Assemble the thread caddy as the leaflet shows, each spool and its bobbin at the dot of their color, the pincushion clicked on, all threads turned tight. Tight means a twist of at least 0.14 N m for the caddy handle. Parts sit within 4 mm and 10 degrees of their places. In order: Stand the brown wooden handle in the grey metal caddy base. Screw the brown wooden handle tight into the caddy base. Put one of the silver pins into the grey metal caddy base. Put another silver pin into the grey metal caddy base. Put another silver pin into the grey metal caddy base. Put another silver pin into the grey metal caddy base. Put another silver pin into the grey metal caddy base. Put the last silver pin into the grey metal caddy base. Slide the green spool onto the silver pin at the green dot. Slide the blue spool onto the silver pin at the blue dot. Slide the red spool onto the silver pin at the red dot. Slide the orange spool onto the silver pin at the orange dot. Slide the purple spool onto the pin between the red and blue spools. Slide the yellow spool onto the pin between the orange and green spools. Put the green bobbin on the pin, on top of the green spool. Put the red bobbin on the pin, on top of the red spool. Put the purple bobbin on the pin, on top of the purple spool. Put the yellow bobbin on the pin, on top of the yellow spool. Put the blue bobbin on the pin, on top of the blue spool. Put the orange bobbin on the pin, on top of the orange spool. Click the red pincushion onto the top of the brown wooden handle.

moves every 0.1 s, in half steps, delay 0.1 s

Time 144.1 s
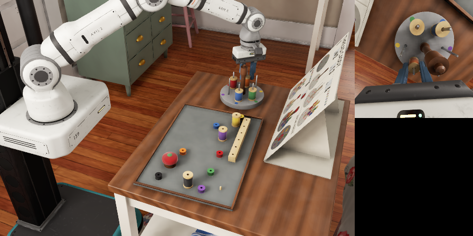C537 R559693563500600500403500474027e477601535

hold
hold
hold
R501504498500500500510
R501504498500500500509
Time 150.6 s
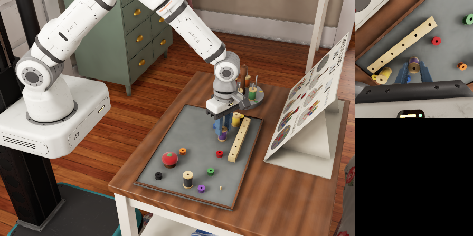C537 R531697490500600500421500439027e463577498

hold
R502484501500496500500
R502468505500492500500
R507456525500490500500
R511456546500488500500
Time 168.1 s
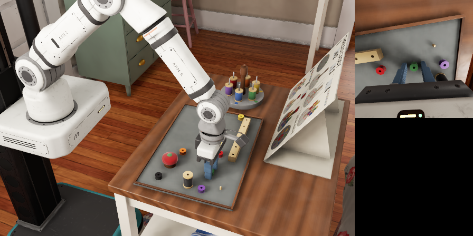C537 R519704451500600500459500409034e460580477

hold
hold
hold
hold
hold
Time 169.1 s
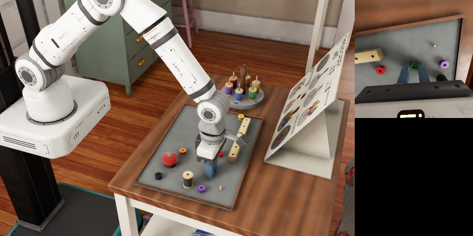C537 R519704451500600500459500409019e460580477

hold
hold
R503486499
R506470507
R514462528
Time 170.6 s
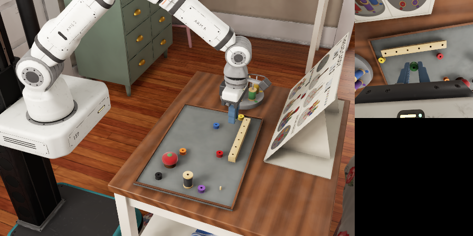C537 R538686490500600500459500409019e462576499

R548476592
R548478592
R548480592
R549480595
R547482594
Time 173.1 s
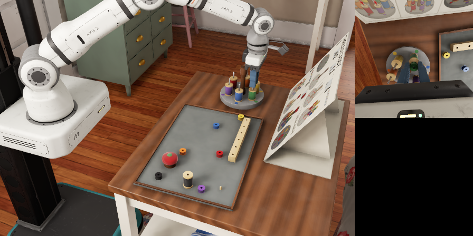C537 R562687541500600500459500409019e476595524

R501518498
hold
hold
R501504498500500500510
hold
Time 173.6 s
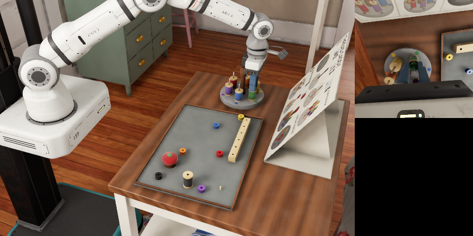C537 R562690542500600500459500409019e477597524

hold
hold
hold
hold
hold
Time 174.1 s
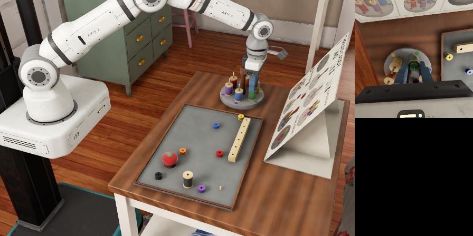C537 R562690542500600500459500409029e477597524

hold
R499500497
hold
hold
hold
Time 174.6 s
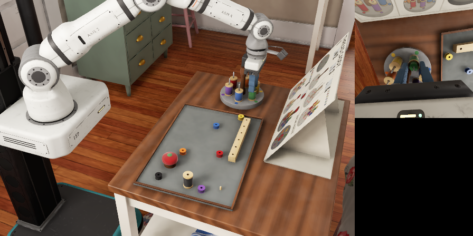C537 R561690542500600500459500409029e477596524

R501478498
R500452496
R496432485
R488432473500500500505
R477444447
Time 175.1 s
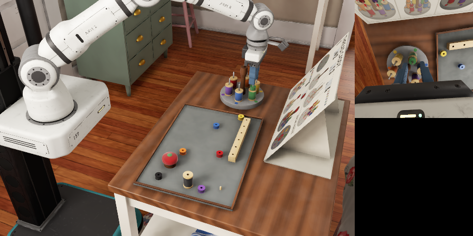C537 R561680540500600500459500409029e475592523

R465462424
R458484406
R455500402
R455514402
R455520402
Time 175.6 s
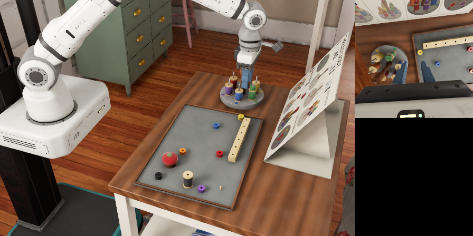C537 R552673522500600500459501409034e466580514

R457526403
R456530405
R458534406
R457536408
R457540408
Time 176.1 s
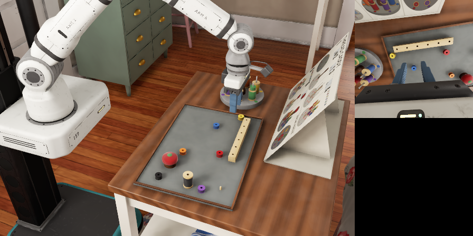C537 R539681496500600500459501409034e461574503

R458542410
R459546413
R462548421
R472544438
R482536460
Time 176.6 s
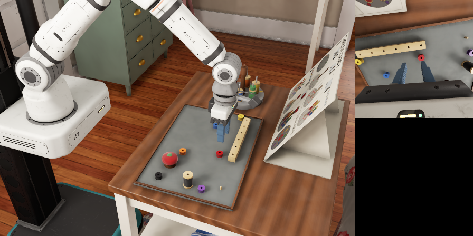C537 R529692474500600500459500409034e459574491

R492522479
hold
hold
hold
R503514499
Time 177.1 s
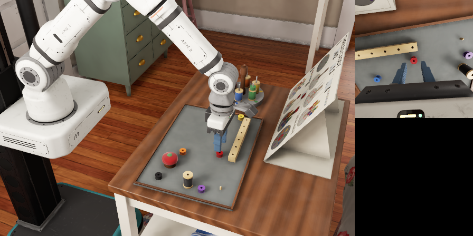C537 R527695471500600500459500409034e460576488

R503526499
R501538498
R501540498
R499534497
R501524498
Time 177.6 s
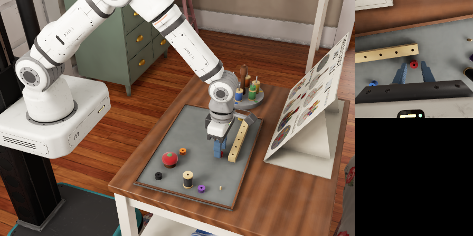C537 R527702471500600500459500409034e463579488

hold
hold
hold
R501502498500500500480
hold
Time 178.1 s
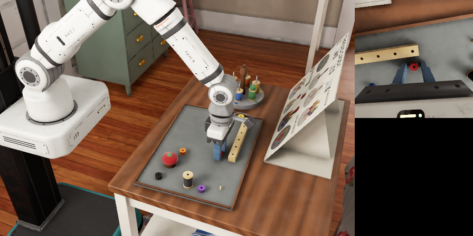C537 R527704471500600500459500409034e464580487

hold
hold
hold
hold
hold
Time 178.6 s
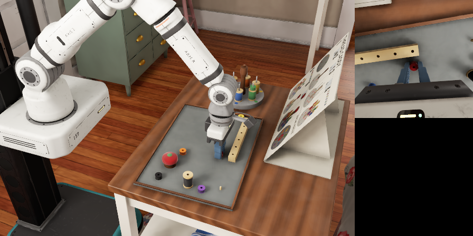C537 R527704471500600500459500409019e464580487

R502502496500500500494
hold
hold
hold
hold
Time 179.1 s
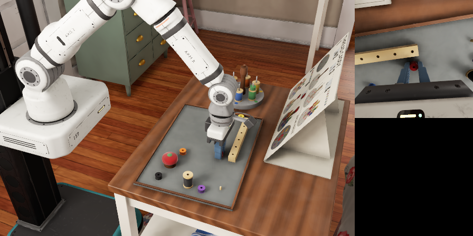C537 R527704471500600500459500409019e464580487

hold
hold
hold
hold
hold
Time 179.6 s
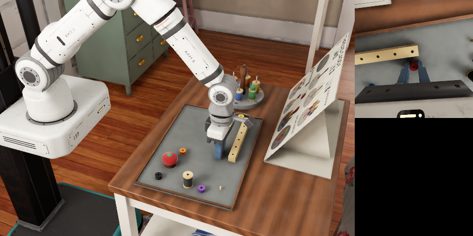C537 R527704471500600500459500409019e464580487

R502486501
R502468510
R502460536
R501464564
R504466588
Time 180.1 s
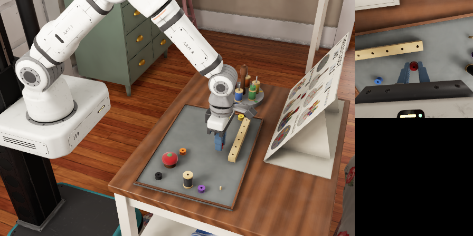C537 R527698476500600500459500409019e462577490

R503466599
R505466605
R509466606
R513470608
R517470607
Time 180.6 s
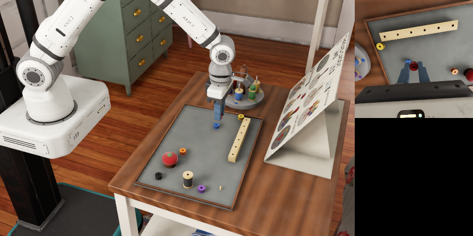C537 R529688502500600499459499409019e458571503

R522472607
R527472605
R531474605
R534476604
R538476603
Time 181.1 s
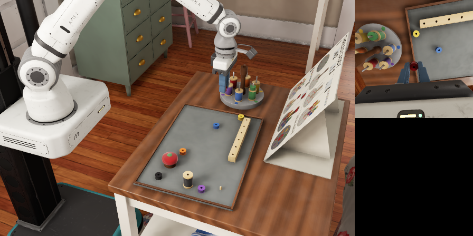C537 R535681530500600499459500409019e458571516

R541478602
R544482601
R542488594
R534496573
R524504550
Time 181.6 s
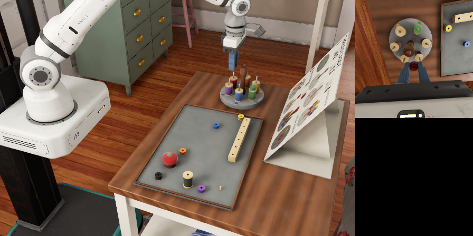C537 R545676556500600500459500409019e463579529

R514506523
R507504509
hold
hold
R501502498
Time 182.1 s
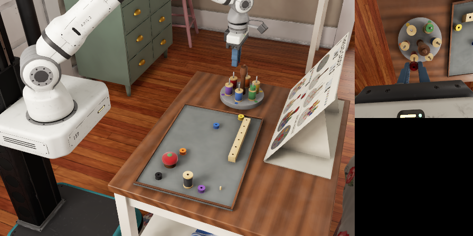C537 R548676562500600500459500409019e466584533

hold
R499504497
R496516498
R494528499
R494534499
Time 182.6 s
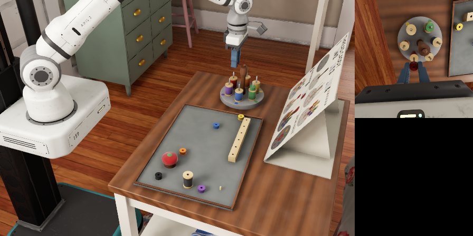C537 R547678562500600500459500409019e466584533

R496532498
R501526498
R501524498
R502530496
R502536496
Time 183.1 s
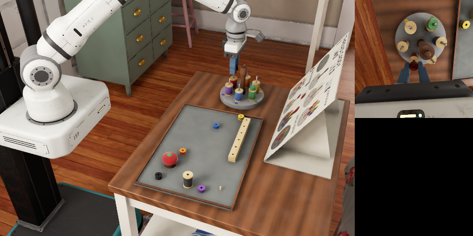C537 R546685562500600500459500409019e467586534

R502530496
R501518498
hold
hold
hold
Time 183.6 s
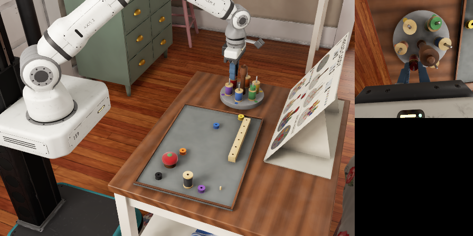C537 R547690562500600500459500409019e469588534

R501504498500500500510
hold
hold
hold
R502500496
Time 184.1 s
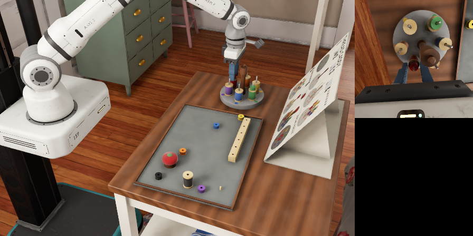C537 R547690562500600500459500409029e469588534

hold
hold
hold
R501474498
R500448496500500500505
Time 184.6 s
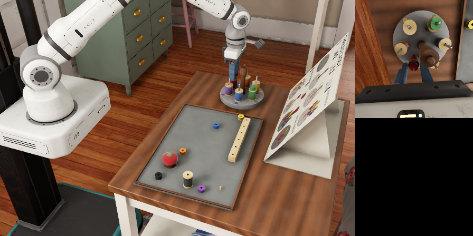C537 R547690562500600500459500409029e469588534

R496424483
R490420463
R484430435
R478450410
R473470395
